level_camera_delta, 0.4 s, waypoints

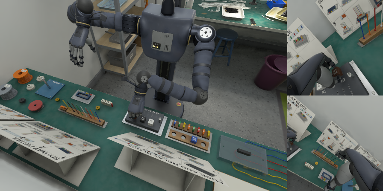R -287 470 614, 0 100 0, -37 0 -93, 96, tips 15 -12 123, 21 106 124, 4 106 125, -13 107 122, -28 104 102. L -62 718 428, 0 100 0, 37 0 93, 12, tips 15 -28 124, 15 -65 125, 6 -45 62, -10 -42 56, -22 -42 51. Base. Camera 796, -1 79 62, 100 2 0

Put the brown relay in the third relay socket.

R500500500500500500500 L502503500500501500488t501484495i503516495m500500500r500500500l500500500 B500500500
